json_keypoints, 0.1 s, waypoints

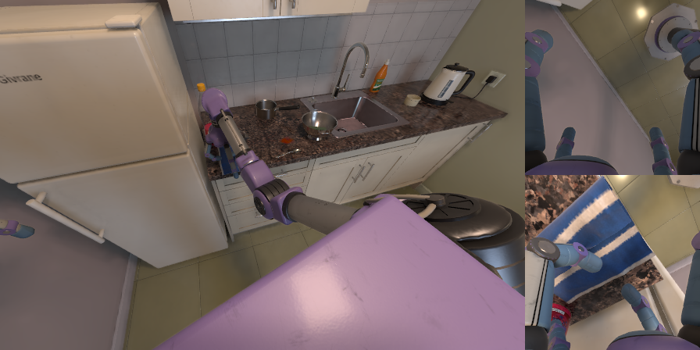R 699 -195 51, 0 1 -100, 8 100 1, 45, tips 0 -32 163, 142 0 161, 0 32 163, -143 0 160. L 444 406 289, 0 0 -100, 0 -100 0, 195, tips 0 110 179, 110 0 179, 0 -110 179, -110 0 179. Camera 88 -39 617, 57 -33 -75, -50 -87 0
{"right": {"points": [699.1, -195.4, 170.5, 696.7, -227.0, 50.3, 702.0, -162.4, 50.7], "thumb": [0.0, -32.3, 163.2], "index": [142.4, 0.0, 160.7], "middle": [0.2, 32.1, 162.8], "ring": [-143.2, 0.1, 160.1]}, "left": {"points": [443.9, 405.5, 409.1, 444.1, 297.8, 289.1, 443.9, 513.2, 289.1], "thumb": [0.0, 109.8, 178.8], "index": [109.9, 0.0, 178.8], "middle": [0.0, -109.9, 178.8], "ring": [-109.9, 0.0, 178.8]}}

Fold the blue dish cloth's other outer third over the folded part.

{"right": {"points": [699.6, -195.6, 170.8, 694.3, -226.6, 50.5, 705.0, -162.5, 51.0], "thumb": [0.0, -31.8, 162.7], "index": [146.4, 0.0, 156.8], "middle": [0.2, 32.3, 162.8], "ring": [-145.8, 0.1, 157.3]}, "left": {"points": [444.1, 405.5, 409.1, 444.2, 297.9, 289.1, 444.1, 513.3, 289.2]}}
